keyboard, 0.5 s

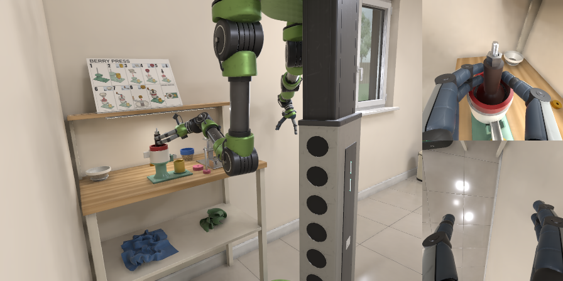R 521 280 1716, -21 98 1, -67 -15 73, 126, tips 0 -75 146, 12 74 147, -12 74 147. L -259 184 1114, -93 28 -24, -25 2 97, 27, tips 0 22 145, 12 -21 147, -12 -22 147. Base. Camera 1255, -1 18 98, 100 7 0

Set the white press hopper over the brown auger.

L> d22 r19 w6 z14 thumb 0 8 0 index 0 -7 0 middle 0 -6 0
